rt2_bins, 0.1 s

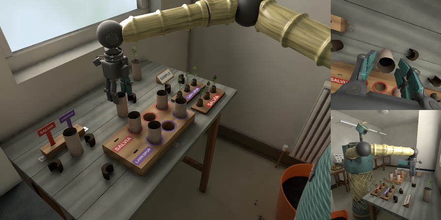R 846 -20 952, 0 0 -100, 5 -100 0, 60. Camera 258 434 1451, 49 -61 -62, -78 -62 0

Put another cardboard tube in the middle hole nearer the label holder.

0 128 128 126 128 128 128 118
